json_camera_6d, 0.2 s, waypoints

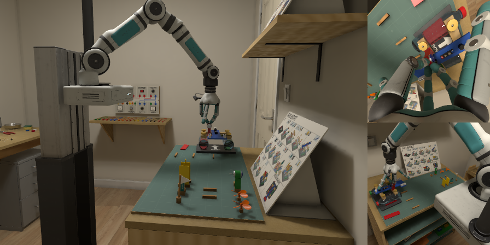R 137 -8 1407, -1 99 15, 100 2 -5, 4, tips 0 -10 146, 112 -36 130, 7 9 147, -7 6 145, -109 -35 133. Base. Camera 1245, 1 -99 -15
{"arm": {"position": [0.137, -0.008, 1.407], "rotation": [0.056, -0.152, 0.987, 0.998, 0.019, -0.054], "gripper": 0.004, "thumb": [0.000, -0.010, 0.146], "index": [0.112, -0.036, 0.130], "middle": [0.007, 0.009, 0.147], "ring": [-0.007, 0.006, 0.145], "little": [-0.109, -0.035, 0.133]}, "base": [0.000, 0.000, 0.000]}

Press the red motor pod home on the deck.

{"arm": {"position": [0.137, 0.003, 1.408], "rotation": [0.048, -0.152, 0.987, 0.999, 0.018, -0.045], "gripper": 0.005, "thumb": [0.000, -0.011, 0.147], "index": [0.113, -0.036, 0.129], "middle": [0.006, 0.009, 0.147], "ring": [-0.006, 0.009, 0.146], "little": [-0.112, -0.037, 0.129]}, "base": [0.000, 0.000, 0.000]}
